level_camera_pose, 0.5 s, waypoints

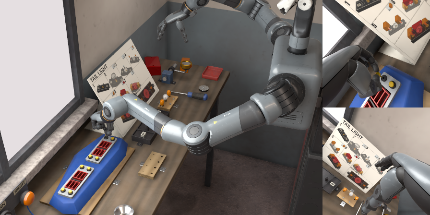R 55 822 1749, 0 100 0, -96 0 28, 96, tips 17 -13 122, 29 106 123, 6 107 125, -18 107 121. L -226 1090 1426, -3 100 6, 65 6 -76, 0, tips 17 -33 107, 25 -55 109, 6 -45 64, -14 -42 57. Base. Camera 1181, 0 56 83, 100 -1 0
R514705687500600500404500528096t500500500i500500500m500500500r500500500 L443772607497600506565506424000t500500500i500500500m500500500r500500500 B500500500

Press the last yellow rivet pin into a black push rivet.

L443775606497600506565506425000t501495498i500504497
